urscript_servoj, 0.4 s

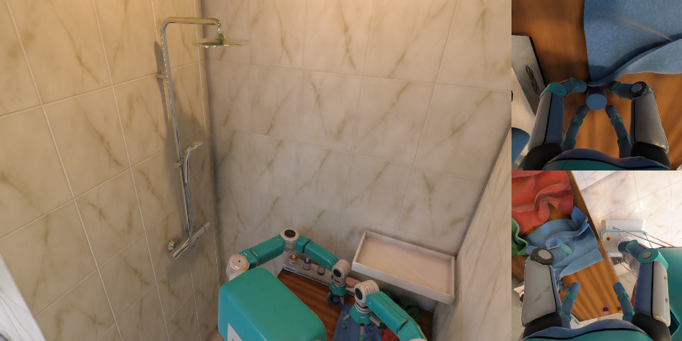R joints 141 82 -106 137 -52 78 117, 302 -233 187, 0 0 -100, -71 70 0, 81, tips 0 -47 123, 47 0 123, 0 47 123, -47 0 123. L joints 95 22 -76 86 -90 86 -29, 461 -17 19, 1 0 -100, -37 -93 0, 43, tips 0 29 123, 28 0 123, 0 -28 123, -29 0 123. Torso joints 331. Base. Camera -506 -622 1357, 53 69 -49, 79 -61 0
servoj([2.4680, 1.4371, -1.8432, 2.3977, -0.9147, 1.3655, 2.0384]) # right
rq_move(91) # right
set_thumb([0.000, -0.047, 0.123]) # right
set_index([0.047, 0.000, 0.123]) # right
set_middle([0.000, 0.047, 0.123]) # right
set_ring([-0.047, 0.000, 0.123]) # right
servoj([1.6566, 0.3884, -1.3295, 1.4968, -1.5676, 1.5072, -0.5147]) # left
rq_move(167) # left
set_thumb([0.000, 0.029, 0.123]) # left
set_index([0.028, 0.000, 0.123]) # left
set_middle([0.000, -0.028, 0.123]) # left
set_ring([-0.029, 0.000, 0.123]) # left
set_torso([0.331])
set_base([0.000, 0.000, 0.0000])

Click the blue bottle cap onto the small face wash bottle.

rq_move(90) # right
set_thumb([0.000, -0.048, 0.124]) # right
set_index([0.047, 0.000, 0.124]) # right
set_middle([0.000, 0.047, 0.124]) # right
set_ring([-0.048, 0.000, 0.123]) # right
servoj([1.6523, 0.3867, -1.3333, 1.4964, -1.5721, 1.5028, -0.5143]) # left
rq_move(166) # left
set_thumb([0.000, 0.029, 0.122]) # left
set_middle([0.000, -0.029, 0.123]) # left
set_ring([-0.029, 0.000, 0.124]) # left
set_base([0.000, 0.000, 0.0001])
